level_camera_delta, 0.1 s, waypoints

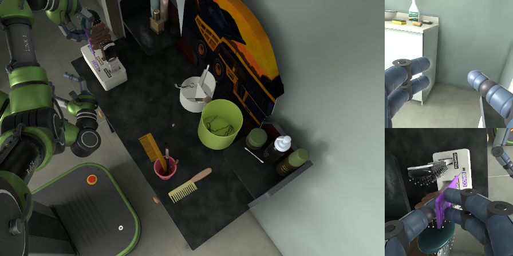R -259 779 607, 24 97 4, -82 23 -52, 0, tips 0 -12 147, 12 2 144, -12 0 143. L -357 923 524, -70 1 71, 71 -2 70, 42, tips 0 30 145, 12 -29 146, -12 -29 146. Base. Camera 1030, 7 92 38, 100 -8 0

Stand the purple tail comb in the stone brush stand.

R500535500498499499500t500523489i500483491m500484490 L500500500500501500499t500500500i500500500m500500500 B501499501
